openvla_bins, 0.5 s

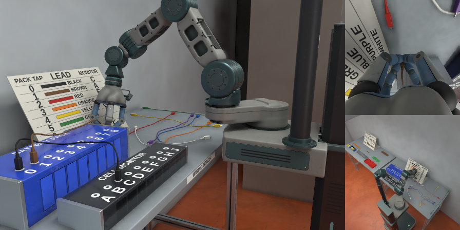R -231 56 1079, -13 99 -3, 24 0 -97, 6, tips 0 -8 157, 9 0 157, 0 17 156, -17 0 156. Base. Camera 360, -1 -97 -23

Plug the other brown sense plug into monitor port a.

127 105 110 126 130 130 0 128 128 128 128 128 128 128 128 128 128 128 128 128 128 128
